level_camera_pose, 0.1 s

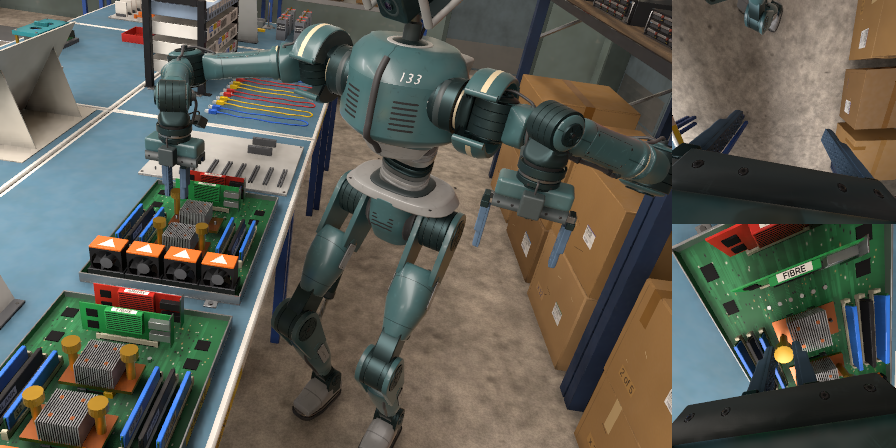R -271 592 1085, 1 100 0, 98 -1 -20, 24. L 345 461 773, 0 100 0, 94 0 -34, 110. Base. Camera 679, 6 50 86, 99 -12 0
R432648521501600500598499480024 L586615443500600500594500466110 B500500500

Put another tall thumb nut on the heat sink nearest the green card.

R432648521500600500598500483000
